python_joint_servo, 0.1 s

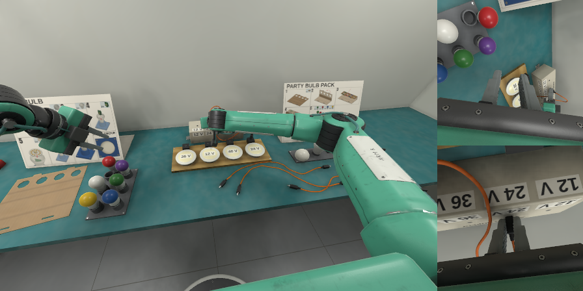R joints 84 26 -94 89 -148 61 -103, 787 -70 92, 81 7 -59, -9 100 1, 11. L joints 75 68 -56 124 -99 80 -66, 553 293 219, 49 -24 -84, 72 -43 54, 28. Torso joints 542. Base. Camera 137 -11 539, 73 -11 -68, -15 -99 0
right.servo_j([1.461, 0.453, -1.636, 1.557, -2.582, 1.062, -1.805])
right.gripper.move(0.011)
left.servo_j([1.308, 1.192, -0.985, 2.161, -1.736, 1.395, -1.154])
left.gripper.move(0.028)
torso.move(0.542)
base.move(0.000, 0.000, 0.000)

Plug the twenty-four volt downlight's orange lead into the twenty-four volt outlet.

right.servo_j([1.462, 0.453, -1.636, 1.557, -2.578, 1.063, -1.808])
right.gripper.move(0.000)
left.servo_j([1.308, 1.194, -0.985, 2.163, -1.736, 1.394, -1.154])
